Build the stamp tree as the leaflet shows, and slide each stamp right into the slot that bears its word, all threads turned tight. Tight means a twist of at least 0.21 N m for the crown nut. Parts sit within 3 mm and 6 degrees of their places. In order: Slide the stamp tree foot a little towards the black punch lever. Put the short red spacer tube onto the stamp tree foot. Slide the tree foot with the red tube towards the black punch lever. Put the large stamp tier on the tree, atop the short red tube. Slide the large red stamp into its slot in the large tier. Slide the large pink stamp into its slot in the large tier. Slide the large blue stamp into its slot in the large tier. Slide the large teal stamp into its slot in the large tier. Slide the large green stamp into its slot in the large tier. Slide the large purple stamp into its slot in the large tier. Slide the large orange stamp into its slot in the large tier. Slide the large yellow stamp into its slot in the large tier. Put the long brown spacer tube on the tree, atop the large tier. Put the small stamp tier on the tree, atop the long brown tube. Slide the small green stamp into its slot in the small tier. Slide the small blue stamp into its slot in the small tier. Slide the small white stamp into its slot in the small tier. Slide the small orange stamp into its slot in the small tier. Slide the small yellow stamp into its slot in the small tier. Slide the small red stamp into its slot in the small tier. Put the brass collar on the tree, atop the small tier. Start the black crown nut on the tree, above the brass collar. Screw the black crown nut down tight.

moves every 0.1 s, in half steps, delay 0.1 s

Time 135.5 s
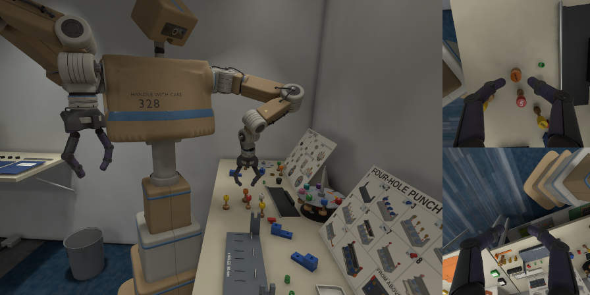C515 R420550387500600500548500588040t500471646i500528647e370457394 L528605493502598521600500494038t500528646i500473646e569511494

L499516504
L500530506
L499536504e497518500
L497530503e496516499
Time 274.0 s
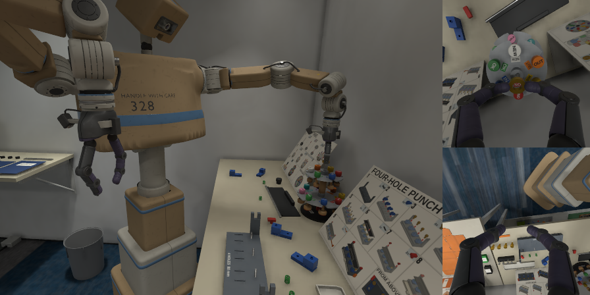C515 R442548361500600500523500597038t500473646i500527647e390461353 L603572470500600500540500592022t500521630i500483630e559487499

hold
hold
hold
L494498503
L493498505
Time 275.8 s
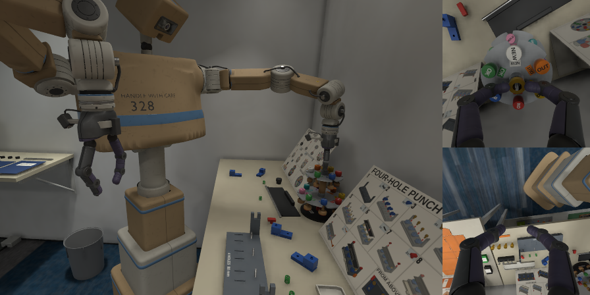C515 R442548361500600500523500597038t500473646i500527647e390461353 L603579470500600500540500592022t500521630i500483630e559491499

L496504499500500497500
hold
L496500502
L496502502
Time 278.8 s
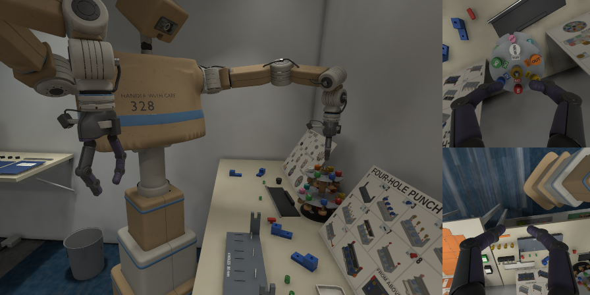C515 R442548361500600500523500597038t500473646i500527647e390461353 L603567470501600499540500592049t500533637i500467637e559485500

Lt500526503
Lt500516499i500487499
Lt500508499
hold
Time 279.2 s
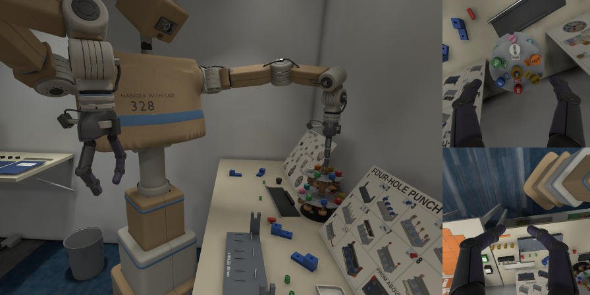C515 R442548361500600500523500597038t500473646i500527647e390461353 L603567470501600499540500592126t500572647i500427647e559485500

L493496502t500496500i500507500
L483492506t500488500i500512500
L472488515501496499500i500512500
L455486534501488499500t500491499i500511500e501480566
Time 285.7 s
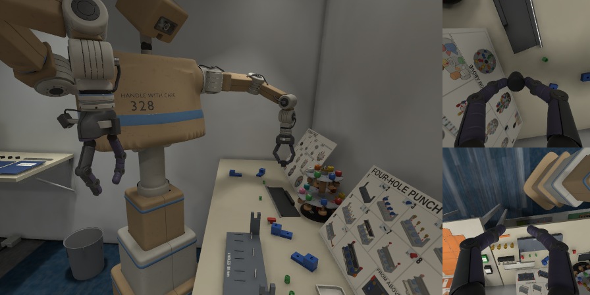C515 R441548361500600500523500597038t500473646i500527647e391461353 L581591537501600499404501529025t500521646i500479646e539496561

L531438393501490501500
L531444390500490503500e556490418
Re501498501 L531444390499490501500e553474407
L532444394500488500500e544456405
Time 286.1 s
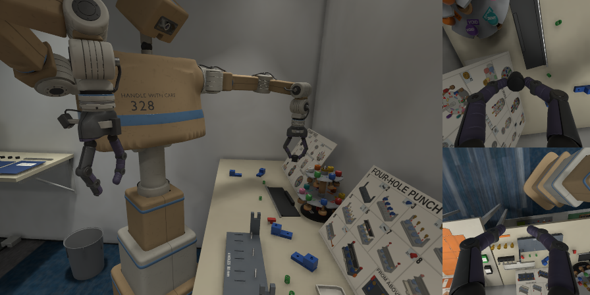C515 R442548361500600500523500597038t500473646i500527647e391461353 L589577513500600500402500521025t500521646i500479646e552494544

L532442394501488499500e538448394
L531442390501490499500e529438383
L531444393500490500500e519448373
L532452397500490500500e509466367
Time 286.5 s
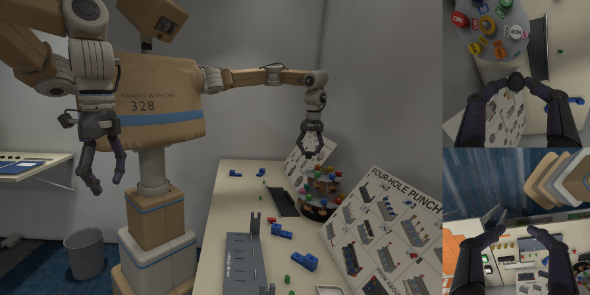C515 R442548361500600500523500597038t500473646i500527647e390461353 L596567492500600500401500514025t500521646i500479646e557485527

L528474401499490499500
L522496420500492497500
L510514457
L502516486
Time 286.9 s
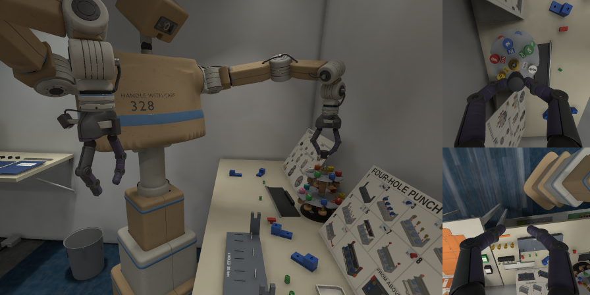C515 R442548361500600500523500597038t500473646i500527647e391461353 L602562472500600500400500506025t500521646i500479646e558481501

L499510499
hold
hold
hold
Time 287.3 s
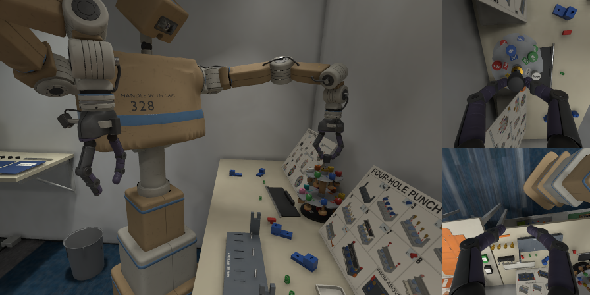C515 R442548361500600500523500597038t500473646i500527647e390461353 L603564470500600500400500506025t500521646i500479646e558483498

hold
hold
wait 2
L493498502
L492498503
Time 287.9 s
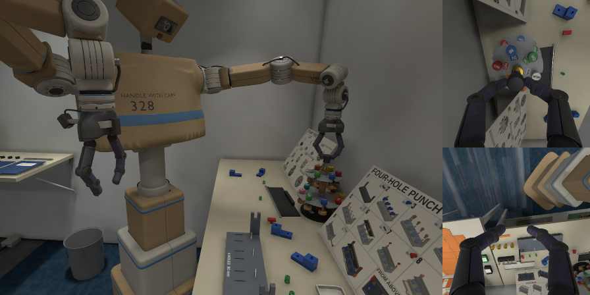C515 R442548361500600500523500597038t500473646i500527647e390461353 L603564470500600500400500506025t500521646i500479646e558483498

hold
L494496503500498500500
hold
hold
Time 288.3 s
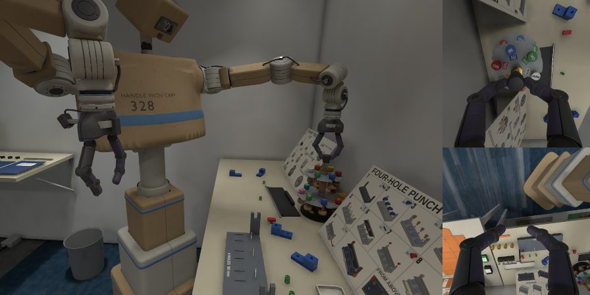C515 R442548361500600500523500597038t500473646i500527647e390461353 L603565470500600500400500506025t500521646i500479646e558483499

L493506502
L492514503499500501500
L494510503
hold
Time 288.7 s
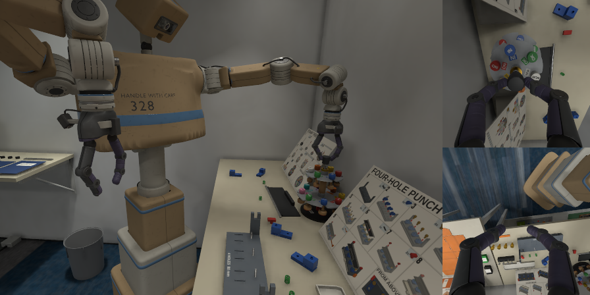C515 R442548361500600500523500597038t500473646i500527647e390461353 L603566471500600500400500505025t500521646i500479646e558484499

hold
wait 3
L496498502
L496500502500502497500
L494504500
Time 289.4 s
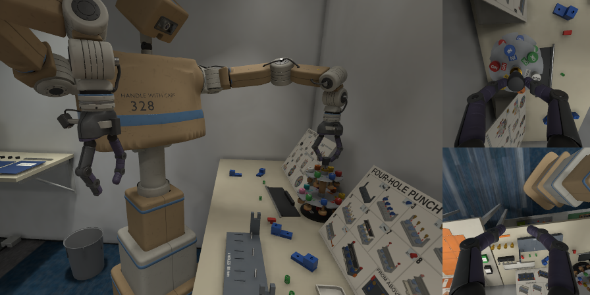C515 R442548361500600500523500597038t500473646i500527647e390461353 L603567471500600500400500505025t500521646i500479646e558485500

L494506500
L494508503
L494508503
L496508502
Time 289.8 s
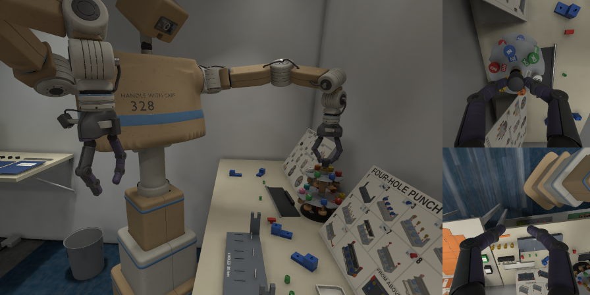C515 R442548361500600500523500597038t500473646i500527647e390461353 L603569471501600500400501506025t500521646i500479646e559485500

L496506502
hold
L496496502
hold
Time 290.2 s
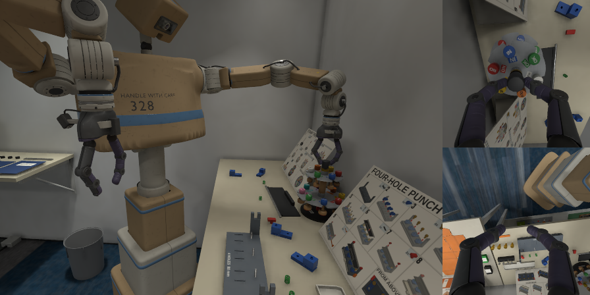C515 R441548361500600500523500597038t500473646i500527647e390461353 L603570470501600500400501506025t500520646i500479646e559486500

hold
hold
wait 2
L497496503500548500500t500481492i500528488
L497496503501596501500t500478490i500532485
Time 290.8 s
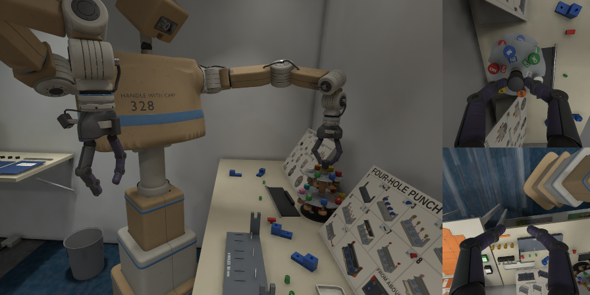C515 R441548361500600500523500597038t500473646i500527647e390461353 L603570470500600500400500509025t500521646i500479646e559486500

L497496503503620500500t500477489i500533484
L497496503501618499500
L497496500500622500500
L497496500500620500500e500504492
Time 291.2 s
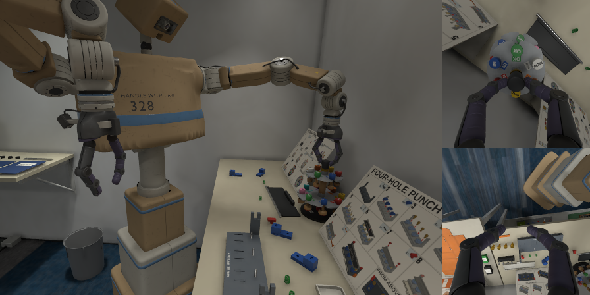C515 R441548361500600500523500597038t500473646i500527647e390461353 L603570471500600501441500581024t500520645i500480646e558484499

L497496500499618499500
L497496500500622500500e500506492
L497496497500620500500
L497496497500618500500e500506489
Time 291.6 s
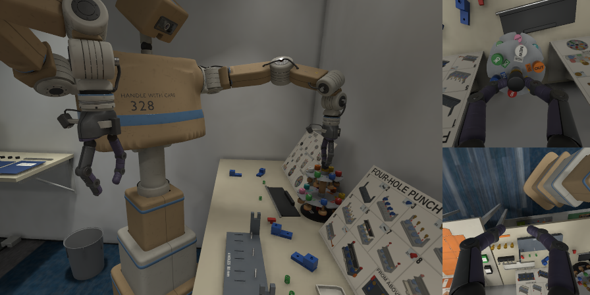C515 R441548361500600500523500597038t500473646i500527647e390461353 L603570471500600500524500597024t500520645i500480646e558484499

L496496496500620500500
L494496497500620500500e500504492
L494496497499622499500
L493496496499620499500e498502493
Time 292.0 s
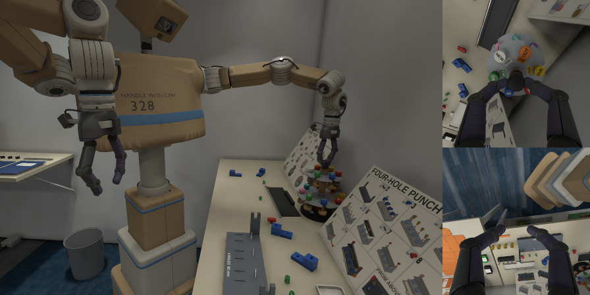C515 R442548361500600500523500597038t500473646i500527647e391461353 L603570471500600500590500544024t500520645i500480646e558484499

L493496496500618500500e500506489
L491496498500620500500e498506487
L491496498500620500500e500504492
L491496498500620500500e500504492
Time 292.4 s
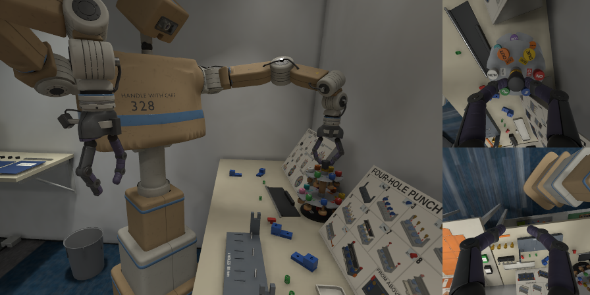C515 R442548361500600500523500597038t500473646i500527647e390461353 L603570471500600500592500460024t500520645i500480646e558484499

L490496499500620500500e500506492
L490496499499622501500e501504496
L492496500499620501500e500500494
L490496502500620500500e498504490
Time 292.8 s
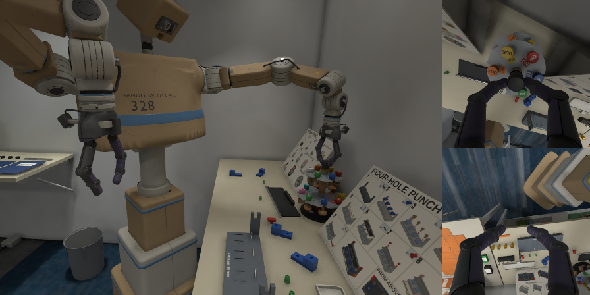C515 R442548361500600500523500597038t500473646i500527647e390461353 L603570470499600500527500404024t500520645i500480646e558484499

L490496502500618500500e498502490
L492496503499614501500e498500490
L492496503500590500500
L492496503500562500500
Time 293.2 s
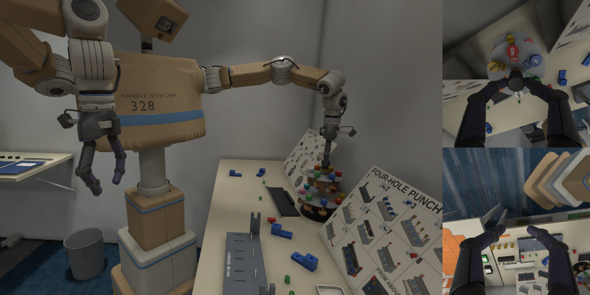C515 R442548361500600500523500597038t500473646i500527647e390461353 L603570470499600500447500415024t500520645i500480646e558483499

L492496503500530500500
hold
hold
L494496500500500500500
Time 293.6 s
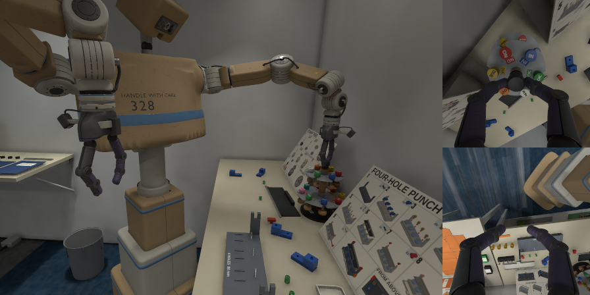C515 R442548361500600500523500597038t500473646i500527647e390461353 L603570470500600500431500428024t500520645i500480646e558482499

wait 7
Lt500478491i500532485
Lt500489496i500516494
Lt500501500i500500501
Lt500502500i500498500
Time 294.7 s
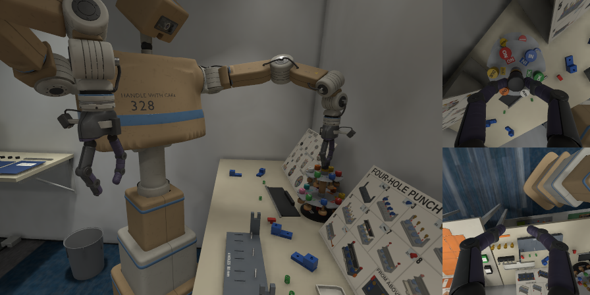C515 R442548361500600500523500597038t500473646i500527647e390461353 L603570470500600500431500427025t500520645i500479646e558482499

Lt500504500i500496500
Lt500504500
L497498500
Lt500502500i500498500
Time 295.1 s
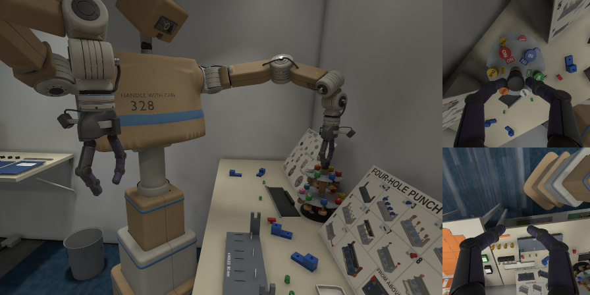C515 R442548361500600500523500597038t500473646i500527647e390461353 L603571470500600500431500428034t500525645i500475646e558482498

Lt500502500
L496494502500470500500
L494494503500424500500i500499500
L494496503500396500500
